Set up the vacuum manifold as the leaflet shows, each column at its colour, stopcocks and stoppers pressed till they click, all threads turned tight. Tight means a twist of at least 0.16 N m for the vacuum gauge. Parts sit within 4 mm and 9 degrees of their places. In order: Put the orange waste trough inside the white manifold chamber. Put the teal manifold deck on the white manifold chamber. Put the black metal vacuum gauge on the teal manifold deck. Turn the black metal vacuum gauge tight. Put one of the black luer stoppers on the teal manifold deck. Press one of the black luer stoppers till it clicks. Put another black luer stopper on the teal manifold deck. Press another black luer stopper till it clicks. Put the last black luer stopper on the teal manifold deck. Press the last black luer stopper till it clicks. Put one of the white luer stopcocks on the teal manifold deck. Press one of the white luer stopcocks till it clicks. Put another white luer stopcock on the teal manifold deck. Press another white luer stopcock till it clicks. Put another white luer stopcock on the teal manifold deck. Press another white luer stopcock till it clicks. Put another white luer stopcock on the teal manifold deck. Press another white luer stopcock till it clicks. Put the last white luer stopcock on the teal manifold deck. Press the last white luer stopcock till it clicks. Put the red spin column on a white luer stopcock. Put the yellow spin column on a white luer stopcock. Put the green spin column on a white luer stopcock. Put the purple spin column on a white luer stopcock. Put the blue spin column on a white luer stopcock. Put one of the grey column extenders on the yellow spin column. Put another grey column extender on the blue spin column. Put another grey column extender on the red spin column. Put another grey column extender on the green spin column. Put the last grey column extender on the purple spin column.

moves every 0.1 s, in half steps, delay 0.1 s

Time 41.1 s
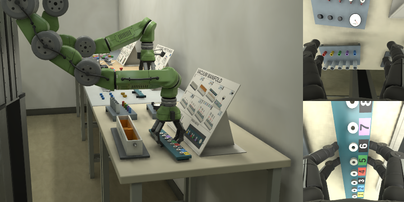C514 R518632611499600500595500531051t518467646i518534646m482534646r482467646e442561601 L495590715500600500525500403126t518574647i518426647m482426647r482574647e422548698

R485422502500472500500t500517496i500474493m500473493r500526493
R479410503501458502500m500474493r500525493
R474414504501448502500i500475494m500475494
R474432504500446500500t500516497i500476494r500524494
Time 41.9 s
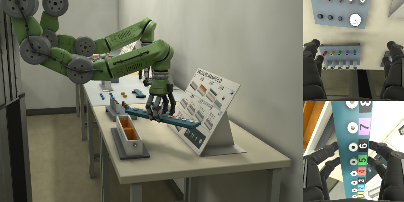C514 R510607613501600500561499579052t518466646i518534646m482534646r482466646e435560601 L495589715500600500525500403126t518574647i518426647m482426647r482574647e422548698

R474490504500446500500t500515497i500478495m500478495r500522495
R474490504500446500500r500521495
R473494505500446500500t500514497i500479495m500479495
R473498505500446500500
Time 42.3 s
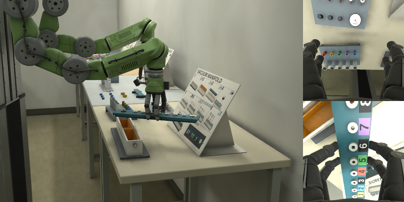C514 R505606614500600500524500597052t518466646i518534646m482534646r482466646e430560601 L495589715500600500525500403126t518574647i518426647m482426647r482574647e422548698

R473498505500446500500
R474498504500446500500
R473498502500446500500
R472498503498446501500
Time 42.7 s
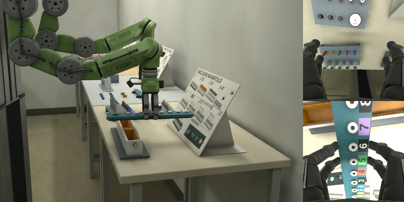C514 R499606615500600500484500599053t518466646i518534646m482534646r482466646e425560600 L495589715500600500525500403126t518574647i518426647m482426647r482574647e422548698

R473498505498446501500
R473500505501446502500
R474500504501446502500
R474498504500446500500
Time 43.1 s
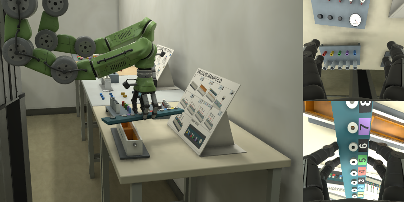C514 R494606616500600500446500584053t518466646i518534646m482534646r482466646e420560600 L495589715500600500525500403126t518574647i518426647m482426647r482574647e422548698

R473498505500446500500
R473498505500446500500
R473498505500446500500
R472498503500446500500
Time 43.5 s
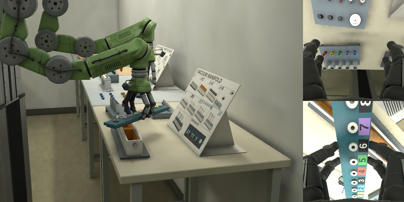C514 R489606617500600500417500556053t518466646i518534646m482534646r482466646e415559600 L495589715500600500525500403126t518574647i518426647m482426647r482574647e423548698

R472500503500446500500
R474500504500446500500
R474500504501448502500
R474500504501448502500
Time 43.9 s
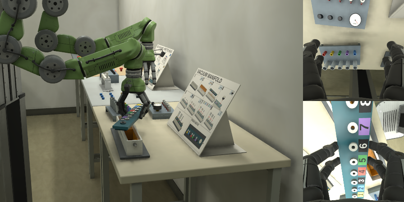C514 R483607618500600500402500518053t518466646i518534646m482534646r482466646e410559599 L495589715500600500525500403126t518574647i518426647m482426647r482574647e423548698

R476510503500454500500
R480524502500464500500
R487526501500476500500
R494518501
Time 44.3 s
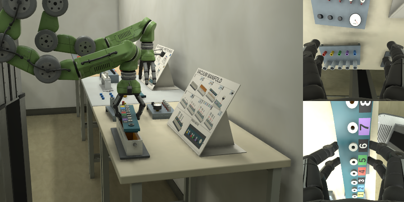C514 R479610619500600500401500484053t518466646i518534646m482534646r482466646e405559598 L495589715500600500525500403126t518574647i518426647m482426647r482574647e423548698

R497508499
R497502499
R497500499
hold
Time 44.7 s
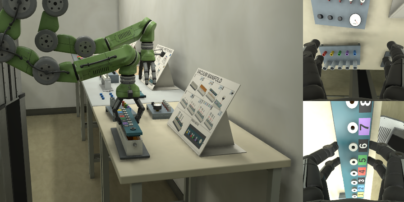C514 R478613619500600500402499480052t518466646i518534646m482534646r482466646e404560598 L495589715500600500525500403126t518574647i518426647m482426647r482574647e423548698

hold
R498502501503498489500e481492495 Le503502501
R498508504506498483500
R495508503505500485500
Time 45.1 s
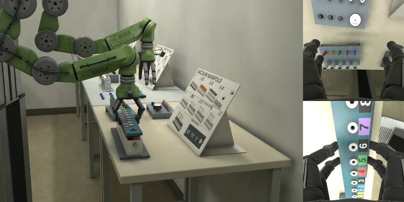C514 R478614619502600500402502479053t518466646i518534646m482534646r482466646e403560597 L495590715500600500525500403126t518574647i518426647m482426647r482574647e423548698

R495508499504500491500
R499504494501500495500
R500502493
R500500496497500499500
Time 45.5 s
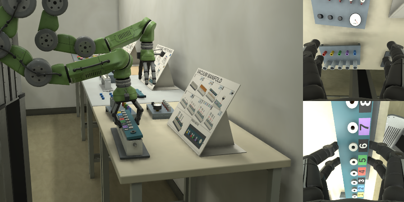C514 R478616619510599503403511479053t518466646i518534646m482534646r482466646e398562596 L495589715500600500525500403126t518574647i518426647m482426647r482574647e423548698

R497502499495500499500
R493500500
R493498500499500503500
R496500500500500507500
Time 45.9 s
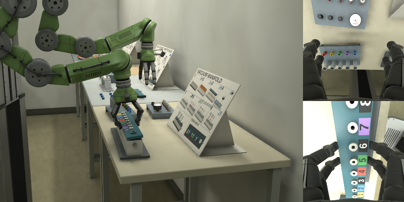C514 R478617619511599501403511479053t518466646i518534646m482534646r482466646e397562596 L495590715500600500525500403126t518574647i518426647m482426647r482574647e423548698

R500502500497500511500
R503504501497500511500
R501504502499500510500
R500502500
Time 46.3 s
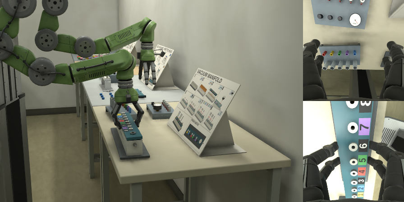C514 R478617619504600499402504479053t518466646i518534646m482534646r482466646e402561597 L495589714500600500525500403126t518574647i518426647m482426647r482574647e423548698

hold
hold
hold
Rt500511498i500484497m500484497r500516497 Lt500497500i500503500m500503500r500497500
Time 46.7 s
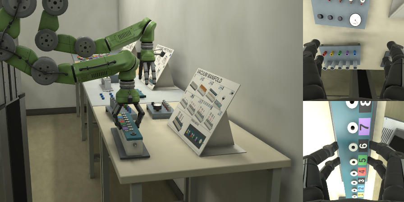C514 R478618619501600499402501479052t518466646i518534646m482534646r482466646e403560598 L495589715500600500525500403126t518574647i518426647m482426647r482574647e423548698

Rt500504499i500495499m500494499r500506499 Lt500492500i500509500m500509500r500491500
R497500499t500499500i500501500m500501500r500499500 Lt500488500i500512500m500512500r500488500
R497500499t500499500i500501500m500501500r500499500 Lt500489500i500511500m500511500r500489500
Rt500498500i500502500m500502500r500498500 Lt500492500i500511500m500511500r500489500
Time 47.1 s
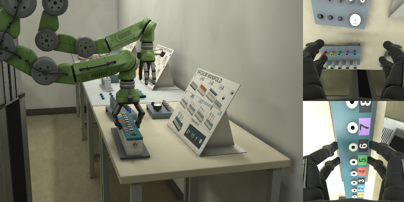C514 R478618619501600499402501479055t518464646i518536646m482536646r482464647e403560598 L495589715500600500525500403112t518564647i518436647m482436647r482564647e423548698

Rt500498500i500502500m500502500r500498500 Lt500494500i500511500m500511500r500489500
Rt500494500i500506500m500506500r500494500 Lt500495500i500511500m500511500r500489500
Ri500505500 Lt500495500i500511500m500511500r500489500
Rr500496500 Lt500493500i500511500m500511500r500489500
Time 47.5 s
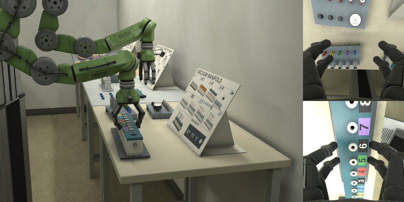C514 R478618619502600499402501479063t518460646i518539646m482539646r482461647e403560598 L495589715500600500525500403091t518556647i518449647m482449647r482551647e423548698

Lt500492500i500511500m500511500r500489500
Lt500491500i500512500m500512500r500488500
Lt500491500i500512500m500512500r500488500
Lt500491500i500505500m500505500r500495500
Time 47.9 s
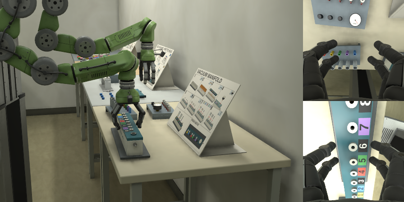C514 R478618619502600499402501479068t518458646i518542646m482542646r482458647e403560598 L495589715500600500525500403068t518546647i518462647m482462647r482538647e423548698

Lt500492500i500505500m500505500r500495500
Lt500489500i500503500m500503500r500497500
Lt500495499i500510498m500510498r500490498
Lt500480494i500532489m500532489r500468489
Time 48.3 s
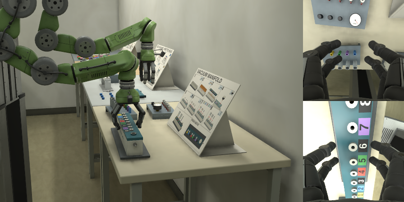C514 R478618619502600499402501479068t518458646i518542646m482542646r482458647e403560598 L495589715500600500525500403051t518535647i518468647m482468647r482532647e423548698

Lt500497500i500501500m500501500r500499500
R497498499 L497498499500498500500i500492502m500492502r500508502
R497490499 L500502500500488500500
R497480499e503500501 L504508500500476500500e505502501
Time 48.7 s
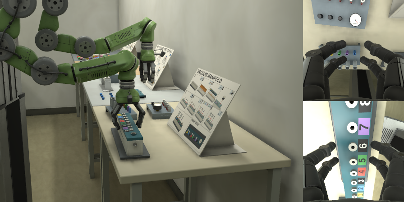C514 R478618619501600499402501479068t518458646i518542646m482542646r482458647e403560598 L495589715500600500526500404039t518529646i518475646m482475646r482525646e423548698

R499470498 L509512499500460500500e508502502
R500462496 L512516500500448500500i500499500m500499500r500501500
R509456480 L513518502502440499500
R518458459 L515520502502436499500
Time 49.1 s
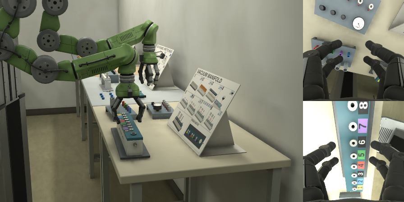C514 R478611618502600499402502479068t518458646i518542646m482542646r482458647e403559598 L498593715499600500556500417045t518531647i518470647m482470647r482530647e425549699

R527472432e523476491 L514522501500432500500
R535488410e527478484 L514522501500432500500
R533496399 L514520501502432499500
R528498395498500501500 L516520500502432499500
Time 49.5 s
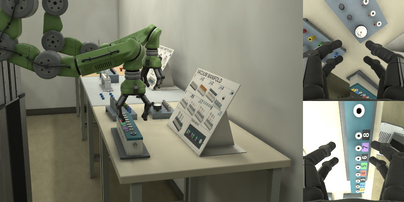C514 R485606603501600500402501479068t518458646i518542646m482542646r482458647e408554596 L501598716499600500589501454045t518531647i518470647m482470647r482530647e428554699

R518502394 L514520501499434498500
R511506393 L513522502499434498500
R502508394500500500500 L513522502502432499500
R493510395 L514524501502432499500
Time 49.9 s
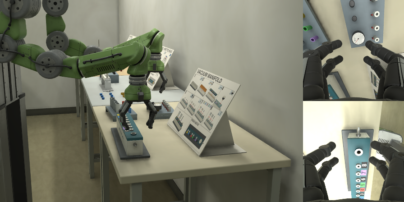C514 R490607580500600500402500479068t518458646i518542646m482542646r482458647e412553590 L505603716500600500600500503045t518531647i518470647m482470647r482530647e432559700

R480514396 L514526501500434500500
R469514397498500501500 L513530502500438500500
R458514402 L511536503500450500500
R451514406 L507544500499466498500
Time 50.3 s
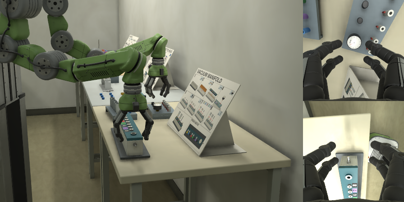C514 R485610557500600501402500479068t518458646i518542646m482542646r482458647e413553584 L508609716499600500588501548045t518531647i518470647m482470647r482530647e435563700

R442514411 L503536501501482497500
R435514415 L498522501
R427514420 L496508500
R424514427 L497502499500500500500
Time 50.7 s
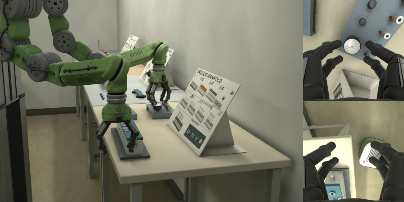C514 R473613538500600500402500479068t518458646i518542646m482542646r482458647e408554580 L509616716500600500582500558045t518531647i518470647m482470647r482530647e435566700

R425512437
R432510448 L498498501
R445508463
R462504476
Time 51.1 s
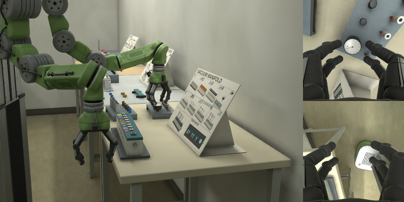C514 R458616525500600500402500479068t518458646i518542646m482542646r482458647e402555578 L509616716500600500581500558045t518531647i518470647m482470647r482530647e435566700

R481502488
R492500495
hold
R498498501
hold
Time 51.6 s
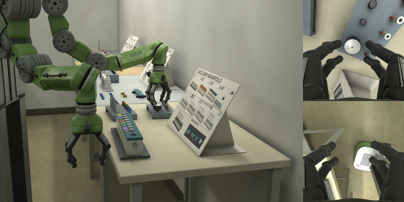C514 R454617522500600500402500479068t518458646i518542646m482542646r482458647e401555578 L509616716500600500582500558045t518531647i518470647m482470647r482530647e435566700

hold
hold
R498498504 L497498502
hold
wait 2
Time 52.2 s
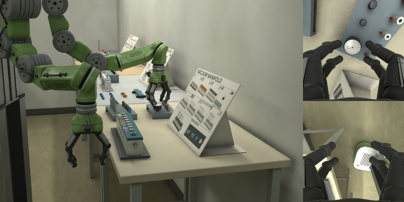C514 R454617523500600500402500479068t518458646i518542646m482542646r482458647e401555578 L509616717500600500582500558045t518531647i518470647m482470647r482530647e435566700

L496510500
L493520500
L494524501
L496522500
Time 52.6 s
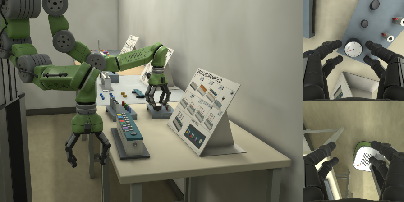C514 R454617523500600500402500479068t518458646i518542646m482542646r482458647e401555578 L508619716500600500582500558045t518531647i518470647m482470647r482530647e434567700

L498518501
L498512501
L498506501
hold
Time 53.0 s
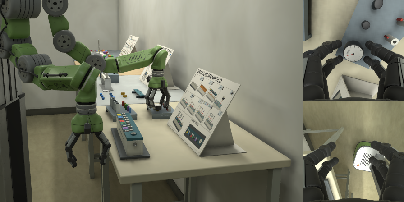C514 R454617523500600500402500479068t518458646i518542646m482542646r482458647e401555578 L508623717500600500581500558045t518531647i518470647m482470647r482530647e433568700

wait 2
Lt500494500i500506500m500506500r500494500
Lt500488500i500511500m500511500r500489500
Lt500488500i500512500m500512500r500488500
Lt500497499i500504499m500504499r500496499
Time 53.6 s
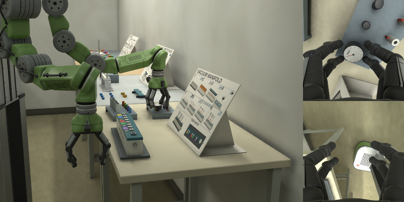C514 R454617523500600500402500479068t518458646i518542646m482542646r482458647e401555578 L508623717500600500582500558036t518525647i518474647m482474647r482526647e433568700

Lt500495498i500508498m500508498r500492498
Lt500494498i500509497m500509497r500491497
L497494499
L497488499
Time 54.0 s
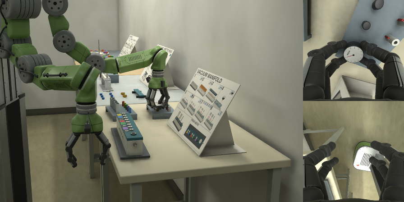C514 R454617523500600500402500479068t518458646i518542646m482542646r482458647e401555578 L508623717500600500582500558023t519519646i518480646m482481646r482519646e433568700

L498482501
L498474501t500495498r500493498
L497464490
L493458469t500494498i500509497m500508497r500492497
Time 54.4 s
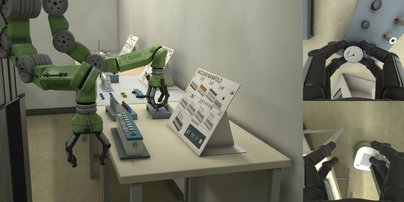C514 R454617523500600500402500479068t518458646i518542646m482542646r482458647e401555578 L508620717500600500582500558022t519519646i518481646m482481646r482519646e433567700

L488462444i500511497m500510497r500490497
L482472420t499493497i500512496m500511496r500489496
L480482405
L481486397i500511496
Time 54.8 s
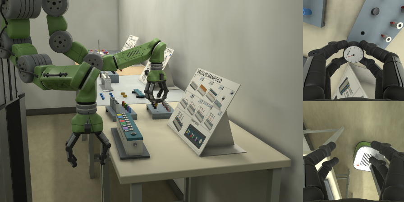C514 R454617523500600500402500479068t518458646i518542646m482542646r482458647e401555578 L506613705500600500581500558022t519519646i518481646m482482646r482519646e431567696

L481486397
L480486400
L480486400498502501500
L479486398
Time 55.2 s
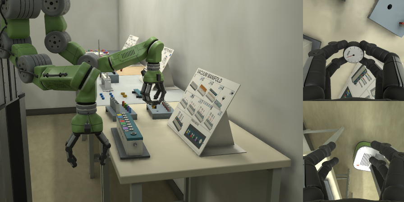C514 R454617523500600500402500479068t518458646i518542646m482542646r482458647e401555578 L503610683500600501581500558021t518519646i518481646m482482646r482519646e428567689

L479486398
L480486400
L480486400
L480486400
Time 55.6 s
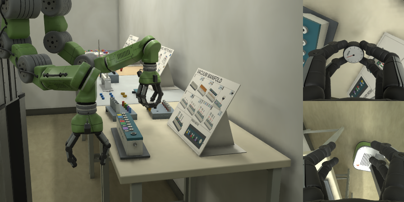C514 R454617523500600500402500479068t518458646i518542646m482542646r482458647e401555578 L499607661500600501582500557021t518519646i518481646m482482646r482519646e428566681

L480486400
R498498501 L480484400
L480484400
L480484400
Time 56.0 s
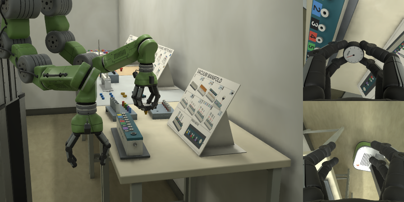C514 R454617523500600500402500479068t518458646i518542646m482542646r482458647e401555578 L495604639500600501582500557021t518519646i518481646m482482646r482519646e430564672

L478486401
L478484401
L480484400
L480484400
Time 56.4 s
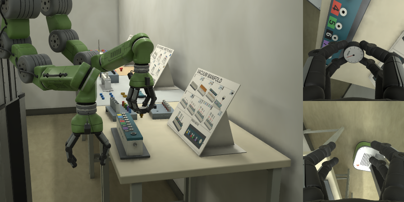C514 R454617522500600500402500479068t518458646i518542646m482542646r482458647e401555578 L491601616500600501582500557021t518519646i518481646m482482646r482518646e432561661

L479486403
L480488405499502498500
L482498420
L486514441
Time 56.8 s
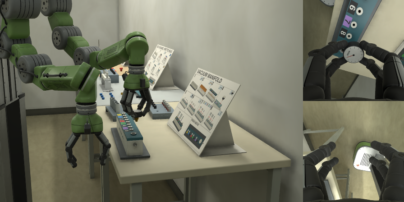C514 R454617522500600500402500479068t518458646i518542646m482542646r482458647e401555578 L487599594500600501582500557021t518519646i518481646m482482646r482518646e435554648

L492522467
L497516490
L499510503
L500506504
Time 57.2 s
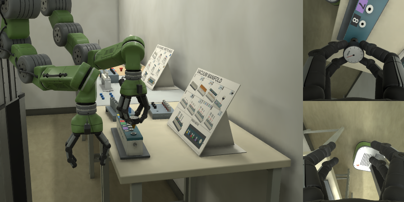C514 R454617522500600500402500479068t518458646i518542646m482542646r482458647e401555579 L486603585500600501582499557021t518519646i518481646m482482646r482518646e435551642

L499504503498500501500
L498500504
hold
hold
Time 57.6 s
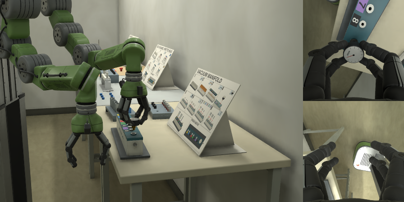C514 R454617522500600500402500479068t518458646i518542646m482542646r482458647e401555578 L486604585499600500582500557021t518519646i518481646m482482646r482519646e435552643

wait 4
L498498504
hold
hold
L499496503
L499498503
L496504505
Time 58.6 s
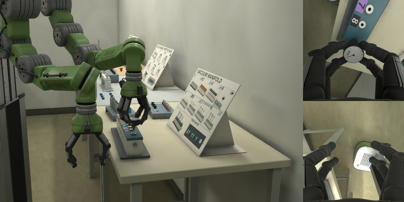C514 R454617522500600500402500479068t518458646i518542646m482542646r482458647e401555578 L486604585499600500582500557021t518519646i518481646m482482646r482519646e435552643

L494510506
L496512505
L498508504
L498506504
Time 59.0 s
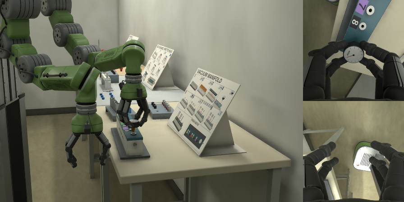C514 R454617522500600500402500479068t518458646i518542646m482542646r482458647e401555578 L485606586499600500582501557021t518519646i518481646m482482646r482518646e435553644

L498504504
L497506502
L498504501
hold
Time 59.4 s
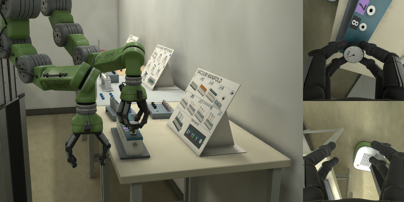C514 R454617522500600500402500479068t518458646i518542646m482542646r482458647e401555578 L485608586499600500582500557021t518519646i518481646m482482646r482518646e435554644

hold
hold
L498500504
L498502504500504500500
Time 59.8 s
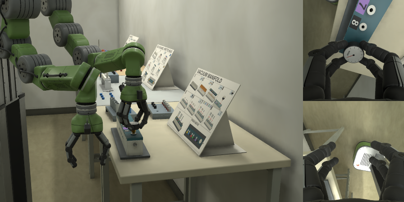C514 R454617522500600500402500479068t518458646i518542646m482542646r482458647e401555578 L486608586499600500582500557021t518519646i518481646m482482646r482518646e435554644

L498502504500526500500
L498498501499550498500
L498498501499576498500
L498498501500594500500
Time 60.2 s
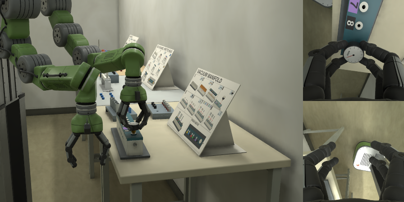C514 R454617522500600500402500479068t518458646i518542646m482542646r482458647e401555578 L485608586500600500594500533021t518519646i518481646m482482646r482518645e435554644

L499498503500600500500
L499498503500602500500
L499498503500604500500
L498498504500602500500
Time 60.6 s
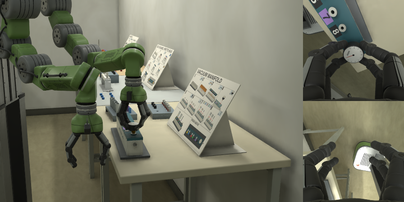C514 R454617522500600500402500479068t518458646i518542646m482542646r482458647e401555578 L486608586500600501592501460021t518518646i518481646m482482646r482518645e435552644

L498498504499602498500
L499498503498602501500
L498498501500602500500
L498498501499602498500
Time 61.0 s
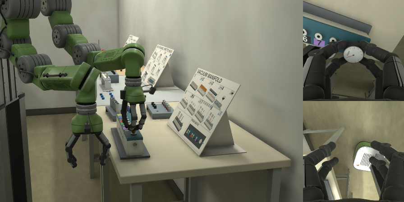C514 R454617522500600500402500479068t518458646i518542646m482542646r482458647e401555578 L486608586500600500539501408021t518518646i518481646m482482646r482518645e435551644

L498498501500604500500
L499498503500604500500
L499498503498602501500
L498498504498602501500
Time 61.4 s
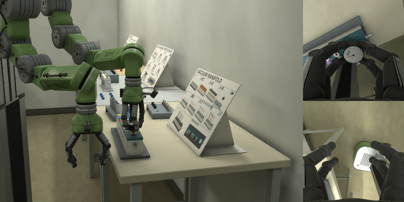C514 R454617522500600500402500479068t518458646i518542646m482542646r482458647e401555578 L486609586500600500464500407021t518518646i518481646m482482646r482518645e434550644

L498498504500602500500
L499498503499598498500
L498498501500582500500
L498498504500560500500
